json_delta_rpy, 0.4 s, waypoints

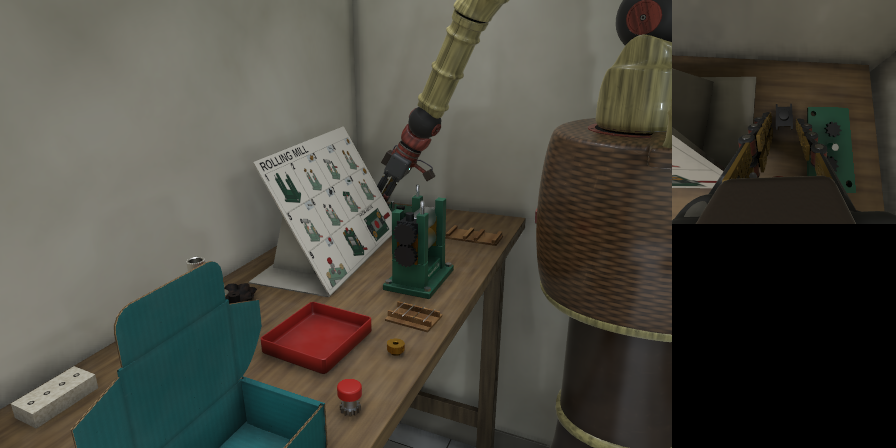R 659 -138 30, 49 8 -87, 15 -99 -1, 39. Camera -4 1128 490, 50 -80 -33, -85 -52 -5

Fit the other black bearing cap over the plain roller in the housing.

{"arm": {"position": {"x": 0.0, "y": -0.2, "z": 0.0}, "rotation": {"roll": -0.1, "pitch": 0.0, "yaw": 0.0}, "grip": 0.11}}
